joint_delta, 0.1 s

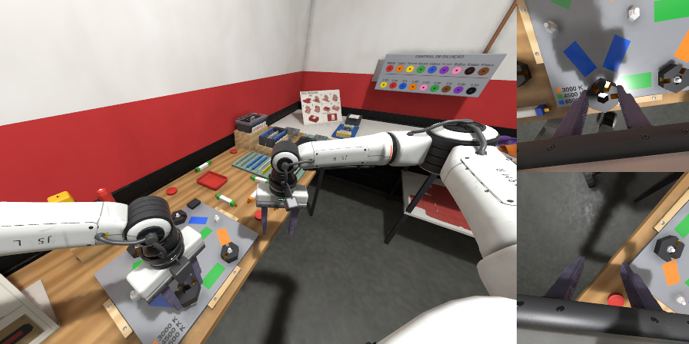R joints 98 53 -105 111 -89 80 -94, 430 -240 96, 0 0 -100, 48 88 0, 68. L joints 107 15 -119 106 -80 63 116, 389 38 69, 0 0 -100, 52 -86 0, 51. Torso joints 398. Base. Head -26 34. Camera 150 -38 546, 74 -36 -56, -43 -90 0

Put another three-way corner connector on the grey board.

L498499498499497499500489 B500500500
